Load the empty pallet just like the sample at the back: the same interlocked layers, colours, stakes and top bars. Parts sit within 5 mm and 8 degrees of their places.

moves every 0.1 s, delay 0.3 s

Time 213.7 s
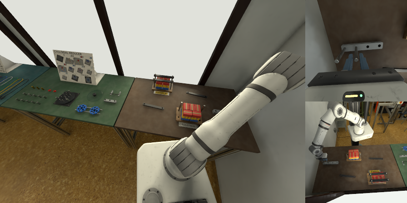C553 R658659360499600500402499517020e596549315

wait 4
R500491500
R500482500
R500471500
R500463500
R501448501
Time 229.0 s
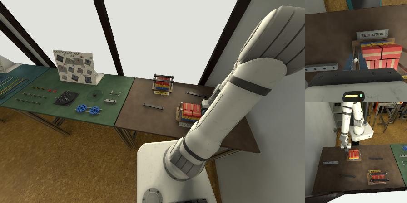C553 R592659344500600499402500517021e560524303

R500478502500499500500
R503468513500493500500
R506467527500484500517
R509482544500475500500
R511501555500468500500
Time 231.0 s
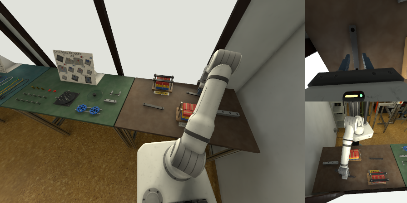C553 R606676413499600499468499405038e573562347

hold
R500506501
R499512503
R498518502
R499519501
R500516499
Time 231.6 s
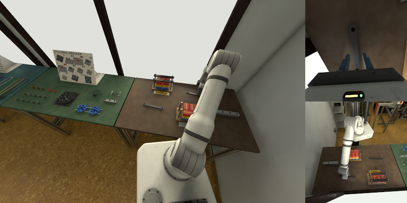C553 R606677413500600500468500405038e573563347

R500512500500500500492
R500508500
R500504500
hold
hold
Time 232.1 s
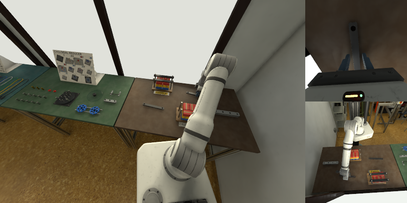C553 R605685414500600499468499405038e574568350

R500500500501500500483
hold
R500500499500500500500
hold
hold
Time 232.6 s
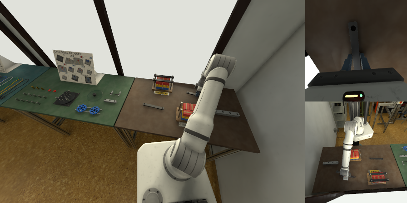C553 R606687414500600500468500405022e574568350

hold
R498490498
R496479493
R489465481500498500500
R481458468500497500500
R475455459500497500500
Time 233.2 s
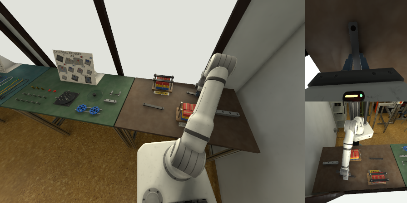C553 R605684413500600500468500405021e574567350

R472457454499496500500
R471460453499496500500
R470462452499496501500
R469464450499496501500
R469468449499496500500
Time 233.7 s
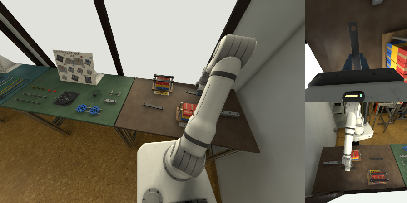C553 R594664395500600500473500404021e566545335

R470475449499496500500
R472484453499496501500
R480496467499497501500
R489505482
R496508493
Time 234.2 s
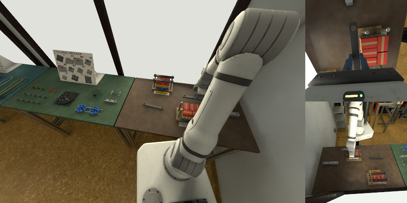C553 R579648370500600500480500402021e553526311

R499505498500499500500
R499502499
hold
hold
hold
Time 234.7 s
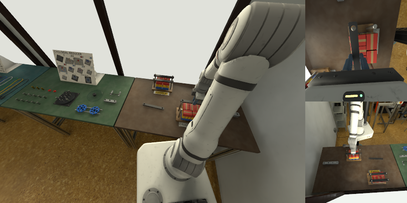C553 R575650362500600500482500402021e550523305

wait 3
R501503500
R501506500
R500507500
R500505500
R500504500
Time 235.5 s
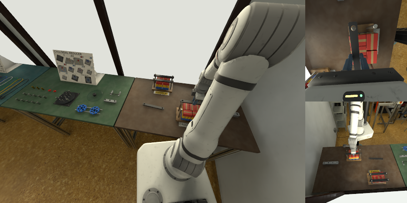C553 R575651362500600500482500402021e550523306

R500504500
R500508500
R500511499
R500512499
R500511500
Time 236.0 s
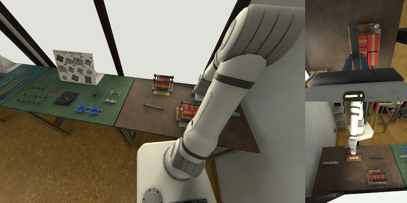C553 R575654363500600500482500402021e551524308

R499508500
R500505500
hold
hold
hold
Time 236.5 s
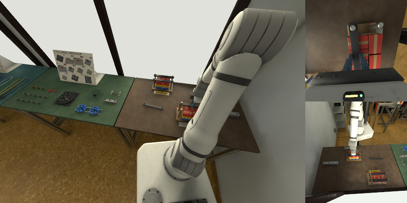C553 R575659362500600500482500402021e553526312

R500500500500501501515
R500500500500501501513
R500500500500500500500
hold
hold
hold
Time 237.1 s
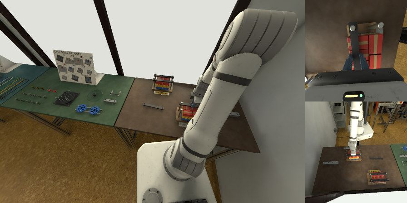C553 R575659362499600500481500402023e553526312

R500498500
R499489500
R496478501500500499503
R481468504
R464465508500501500500
R447477513500502500500
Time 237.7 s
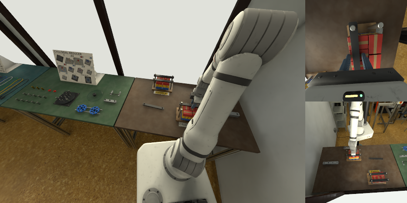C553 R575658362499600500482499402034e553525311

R438494515500502501500
R435509516500502501500
R435516516500502501500
R436522515500502501500
R437526515500502501500
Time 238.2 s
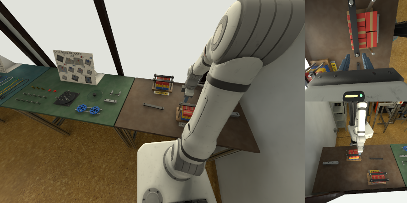C553 R555646367501600500480500402037e542521303

R439531514500503501500
R441534514
R446538513500502501500
R453539511
R467535507501501501500
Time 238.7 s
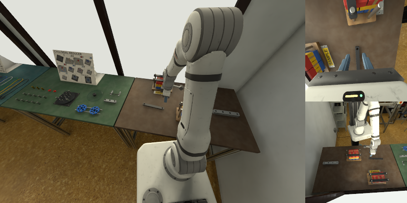C553 R523657374501600499476499403037e530526316

R481527504501501501500
R492517502
R497509501
hold
hold
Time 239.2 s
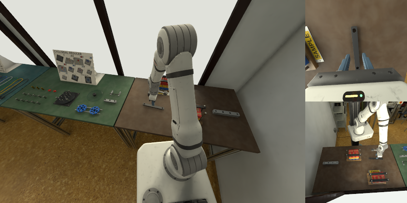C553 R503674379501600499473500404037e517537331

hold
hold
R500507500
R500514499
R500519499
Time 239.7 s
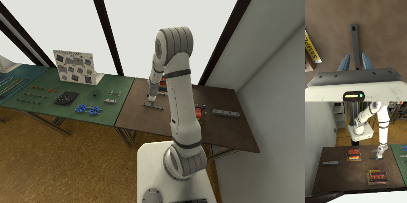C553 R502676379500600500473500404037e516539332

R500519500
R500517500
R500512500500500500493
R500507500
R500503500
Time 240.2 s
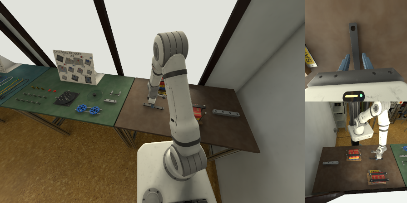C553 R502684379500600500473500404037e515543337

hold
hold
R500500499500500500483
hold
R500500500
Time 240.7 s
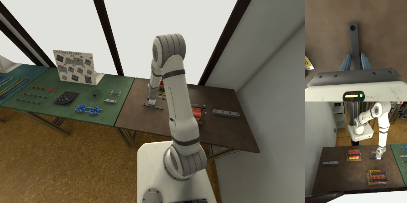C553 R502687379500600500473500404030e514545339

hold
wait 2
R500489500
R501476500
R504458498
R510445495
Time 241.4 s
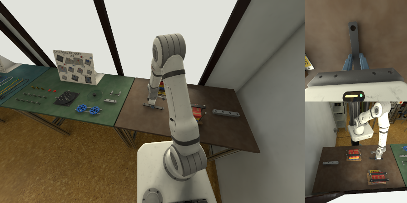C553 R502687379500600500473500404021e514545339

R520440492500499500500
R530443487
R540451482500499500500
R548459478499498499500
R554470475499498499500
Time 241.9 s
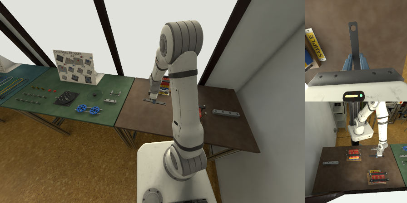C553 R506665377500600500474500404021e521532324

R558478473499498499500
R560485472500498500500
R562491472500497499500
R562498472500497499500
R562503472499497499500
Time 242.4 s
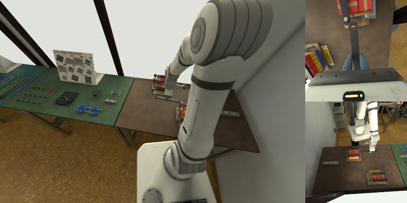C553 R530646366499600500477500403021e534520302

R558507473499498499500
R552511476499498499500
R537512483
R523511490500499499500
R511508496
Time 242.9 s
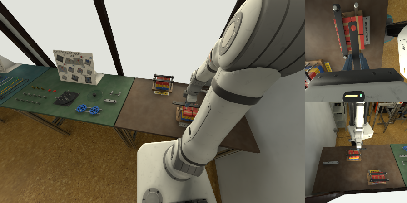C553 R561645352499600500481500402021e542518293

R504505498
hold
R500501500
hold
hold
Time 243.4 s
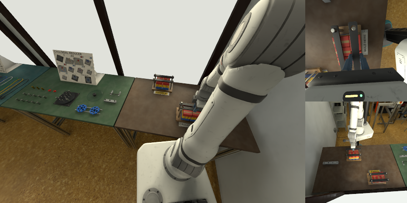C553 R572650347499600500482500402021e547519295

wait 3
R500504500
R500508499
R500508499
R500505500
R500504500
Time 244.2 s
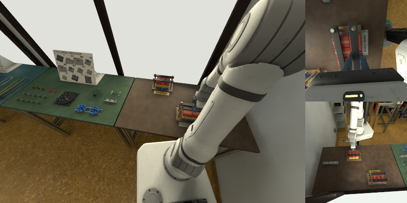C553 R572651347499600500482500402021e547519295

R500505500
R500508500
R500511500
R500512500
R500510500
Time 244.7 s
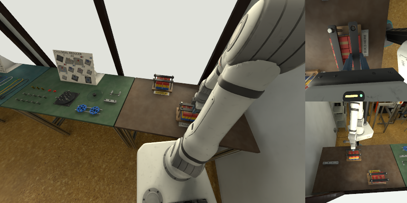C553 R572654347499600500482500402021e549520298

R500507500
R500504500
R500502500
hold
hold
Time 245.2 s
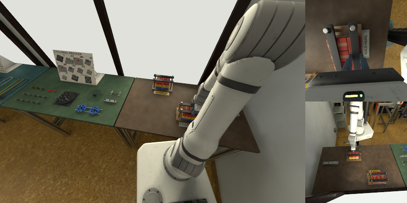C553 R572659347499600500482500402021e551522303

R500501500500500500515
R500501500500500500513
hold
hold
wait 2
R500494499
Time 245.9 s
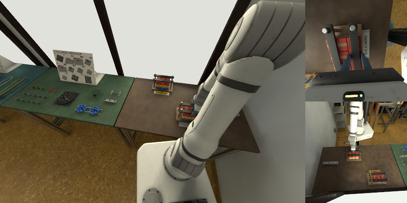C553 R572660347499600500482500402034e551522303

R500485499
R498470494500500500540
R494454487500500500540
R491445481500500500540
R490444479500500500540
R491453482499500500540
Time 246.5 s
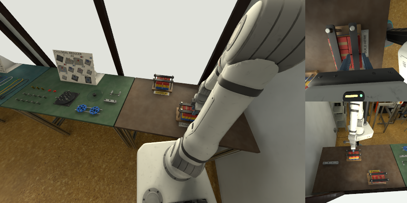C553 R572654346499600500482500402035e548520297

R493467486499500500540
R496481491499500500539
R498492495
hold
hold
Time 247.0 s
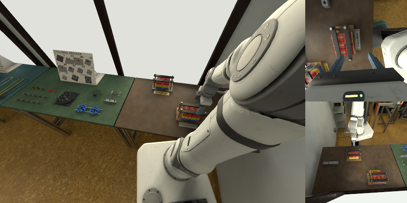C553 R568629337500600500483500402080e535515270

hold
hold
hold
hold
hold
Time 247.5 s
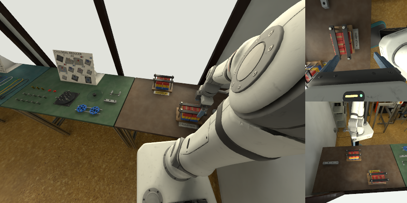C553 R567627336500600500483499402110e534515268

hold
hold
hold
hold
hold
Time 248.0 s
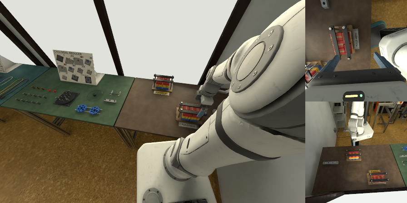C553 R567627336500600500483499402110e534515268

hold
hold
hold
hold
hold
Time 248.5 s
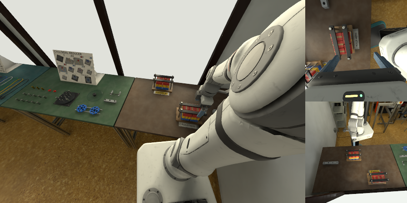C553 R567627336500600500483499402110e534515268

done
